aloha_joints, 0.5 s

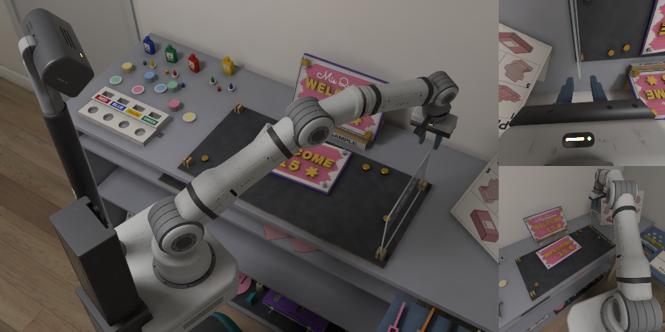R joints 16 56 46 5 71 -35, 785 -187 233, 14 5 -99, -31 95 0, 32. Torso joints 533. Base. Camera -318 -828 1487, 40 54 -74, 77 -63 -5
[0.277, 0.977, 0.806, 0.087, 1.240, -0.616, 0.29, 0.533, 0.000, 0.000, 0.000]

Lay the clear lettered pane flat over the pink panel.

[0.281, 0.985, 0.804, 0.087, 1.229, -0.611, 0.29, 0.533, 0.000, 0.000, 0.000]
